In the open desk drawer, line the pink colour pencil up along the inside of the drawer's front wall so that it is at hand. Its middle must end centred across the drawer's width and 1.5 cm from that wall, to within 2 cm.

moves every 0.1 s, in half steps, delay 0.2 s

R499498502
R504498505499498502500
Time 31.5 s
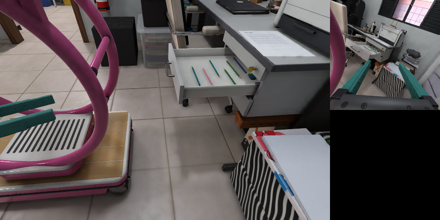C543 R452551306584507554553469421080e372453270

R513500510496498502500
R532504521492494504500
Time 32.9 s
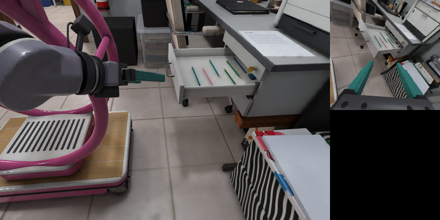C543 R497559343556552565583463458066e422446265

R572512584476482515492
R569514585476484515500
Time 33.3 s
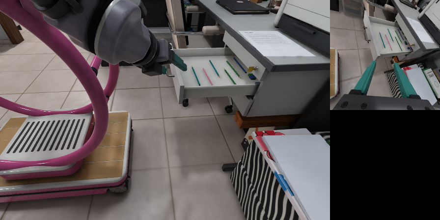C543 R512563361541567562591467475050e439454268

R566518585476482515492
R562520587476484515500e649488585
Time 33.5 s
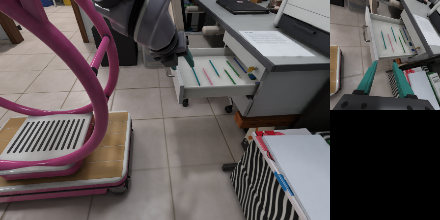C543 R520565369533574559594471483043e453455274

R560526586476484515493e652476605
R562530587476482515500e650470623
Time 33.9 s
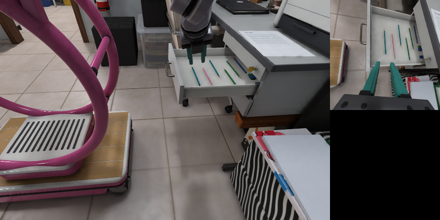C543 R533570387518586549598480499028e484451295

R553546583485488514500e578542606
R553556580492492511500
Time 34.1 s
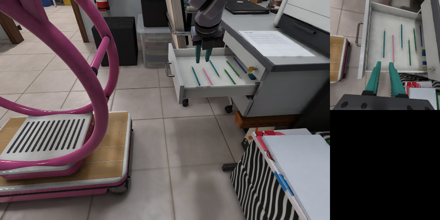C543 R539574396511589544599485506022e495452307

R549566575496494509500
R541572561497498508500
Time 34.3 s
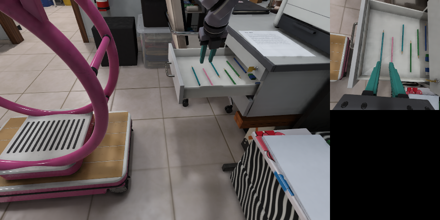C543 R544580405505591541599490510022e501459317

R531574546500498507500
R521568528501498506500
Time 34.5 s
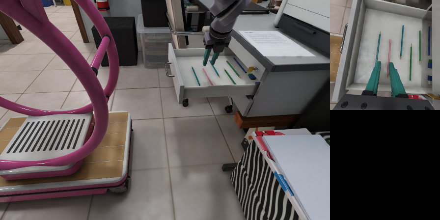C543 R549588411501592540599494511022e504468325

R514560515501498506500
R508542509499500504500
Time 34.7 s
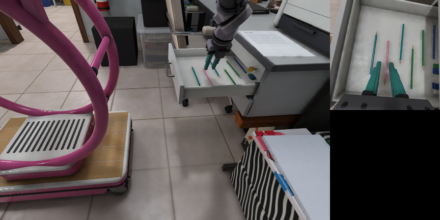C543 R551596415498591540599497512022e505477330

R504526505
R502512501
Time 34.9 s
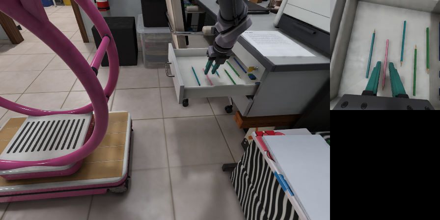C543 R553601416496591540599499512022e504482333

R500504500500500500500
hold
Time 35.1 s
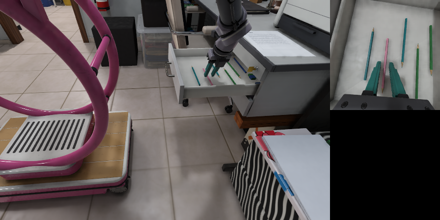C543 R553602416496591540599499512022e504484334

hold
hold
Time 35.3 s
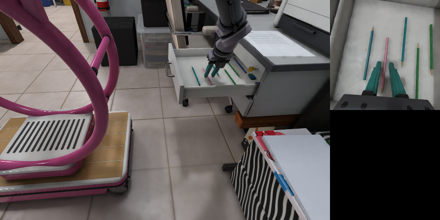C543 R553603416495591540599500512022e504484334

hold
hold
R499494502
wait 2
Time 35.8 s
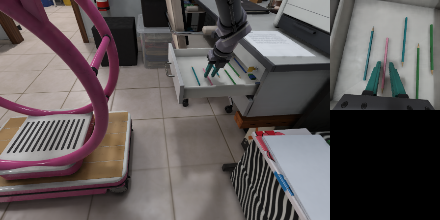C543 R553603416495591540599499512022e504484334

hold
R497504500
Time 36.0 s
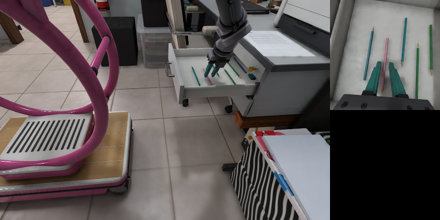C543 R553602416496591540599499512022e504484334

R497512500498502499500
R499516502
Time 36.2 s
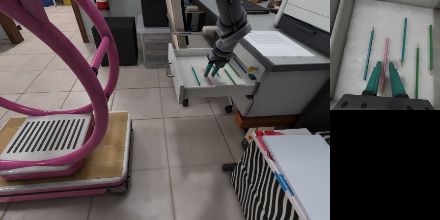C543 R553603416496591540599499512022e504484334

R499512502
R500506500
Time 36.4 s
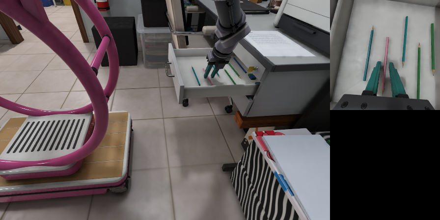C543 R553605416496592540599499511022e504485335

hold
hold
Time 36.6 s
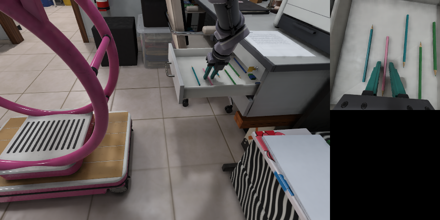C543 R553606416496592540599499511022e504486336

R500498500501502498478
hold
hold
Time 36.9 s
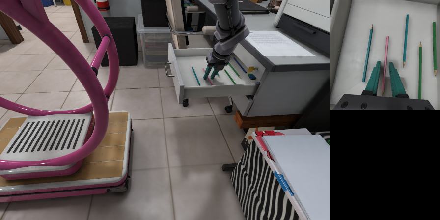C543 R553606416496592540599499511022e504486335

hold
hold
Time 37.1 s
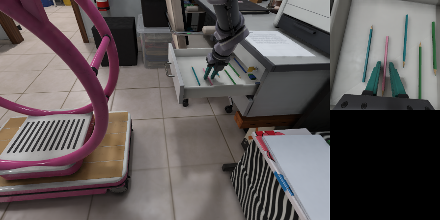C543 R553606416497591541599499511022e504486335

hold
R499496502
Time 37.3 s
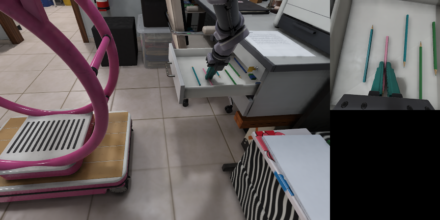C543 R553606416497591541599499511006e504486335

R499486502
R499474502
R498460499
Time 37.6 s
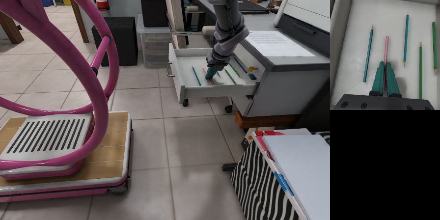C543 R553605416497591541599499511006e504485335

R497458500
R500470500
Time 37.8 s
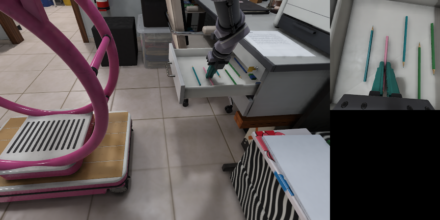C543 R553602416497591540599498511006e504482334

R499488502
hold
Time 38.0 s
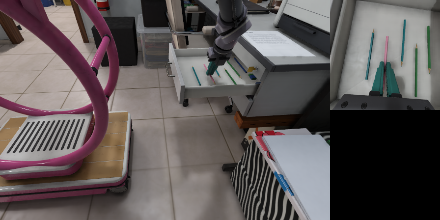C543 R553598416497591540599498511006e505479333

hold
R489496504499500502500
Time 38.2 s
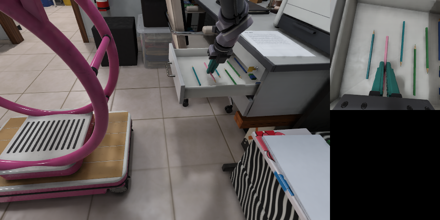C543 R553598416497591540599499511006e505479333

R476496509
R454498518499500504500
